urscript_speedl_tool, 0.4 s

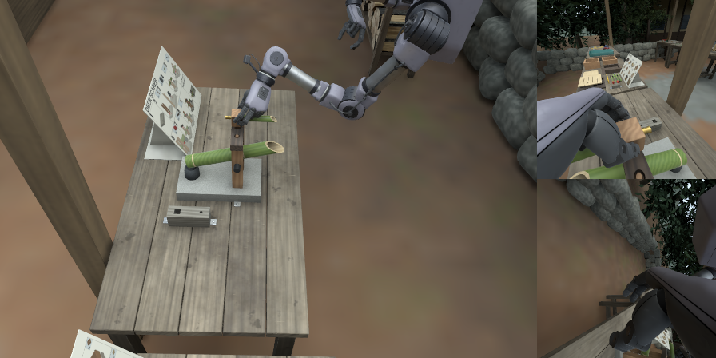R 376 986 1594, -45 83 -33, 63 3 -78, 63, tips 15 8 124, 24 86 125, 5 86 126, -11 40 66, -27 38 60. L -56 969 1087, -53 85 0, 0 0 100, 33, tips 15 -22 124, 23 -70 125, 5 -70 125, -12 -43 56, -28 -40 50. Base. Camera 1327, 4 76 64, 100 -5 0

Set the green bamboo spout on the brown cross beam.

speedl(in_tool([0.000, 0.000, 0.000, 0.00, 0.00, 0.00]), a=5) # right
rq_move(89) # right
set_thumb([0.000, 0.000, 0.000]) # right
set_index([0.000, 0.000, 0.000]) # right
set_middle([0.000, 0.000, 0.000]) # right
set_ring([0.000, 0.000, 0.000]) # right
set_little([0.000, 0.000, 0.000]) # right
speedl(in_tool([-0.022, 0.000, 0.036, 0.00, 0.00, 0.00]), a=5) # left
rq_move(205) # left
set_thumb([0.000, 0.000, 0.000]) # left
set_index([0.000, 0.000, 0.000]) # left
set_middle([0.000, 0.000, 0.000]) # left
set_ring([0.000, 0.000, 0.000]) # left
set_little([0.000, 0.000, 0.000]) # left
set_base([0.000, 0.000, 0.000])
